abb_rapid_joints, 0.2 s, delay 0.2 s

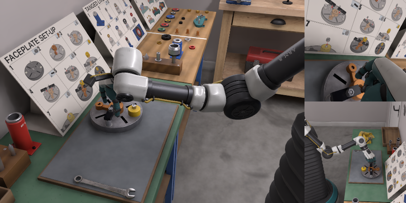R joints 26 20 80 -15 -88 60, 514 -467 94, 0 0 -100, 38 -92 0, 48, tips 15 4 124, 15 89 125, 6 44 74, -10 41 66, -21 39 60. Torso joints 428. Base. Camera 520 268 633, -15 -80 -58, -98 19 0
MoveAbsJ [26.0,19.7,79.6,-14.6,-87.9,59.9], vmax, fine, tool0;
g_MoveTo 47.7;
Set_thumb [15.1,3.9,124.1];
Set_index [15.1,89.3,125.4];
Set_middle [6.0,43.8,74.0];
Set_ring [-9.8,40.7,65.8];
Set_little [-20.9,38.9,59.9];
Set_torso [427.7];
Set_base [0.0,0.0,0.0];

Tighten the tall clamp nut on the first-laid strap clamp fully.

MoveAbsJ [21.9,26.6,94.2,-8.1,-97.8,71.9], vmax, fine, tool0;
g_MoveTo 48.0;
Set_thumb [15.0,4.0,124.1];
Set_index [15.1,89.2,125.4];
Set_middle [5.8,43.9,73.5];
Set_little [-20.6,39.0,60.0];
